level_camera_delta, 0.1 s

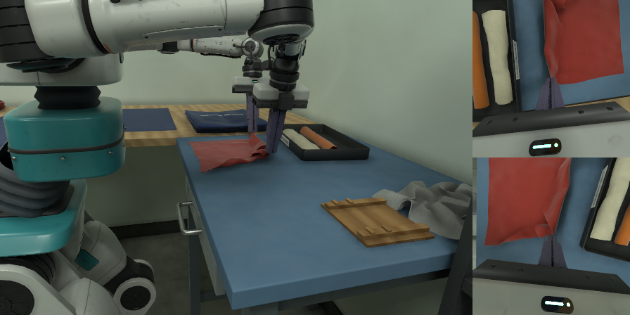R 100 227 787, -7 98 20, 97 2 25, 2. L 61 227 1006, 3 98 -21, -97 -2 -25, 3. Base. Camera 1087, 1 31 95, 100 -3 0

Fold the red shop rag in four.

R509509503500500499503 L511511503501500498503 B500500500
